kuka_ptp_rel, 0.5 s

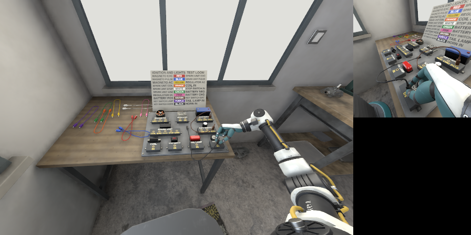R joints 19 54 82 108 -87 -19, 435 -354 59, -33 61 -72, 86 51 4, 0, tips 16 37 124, 16 58 126, 7 45 63, -10 43 56, -22 42 51. Torso joints 306. Base. Camera 112 -11 594, 71 -20 -68, -25 -97 3

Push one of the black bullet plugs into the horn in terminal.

PTP_REL {A1 -0.03, A2 -0.09, A3 -0.20, A4 -0.07, A5 -0.03, A6 -0.22}
GRIP(9.9)
SET_thumb({thumb_x -0.8, thumb_y -16.2, thumb_z 3.3})
SET_index({index_x -2.1, index_y 17.4, index_z 2.9})
SET_middle({middle_x 0.1, middle_y -0.6, middle_z 3.9})
SET_ring({ring_x 0.1, ring_y -1.2, ring_z 4.5})
SET_little({little_x 0.1, little_y -1.0, little_z 4.0})
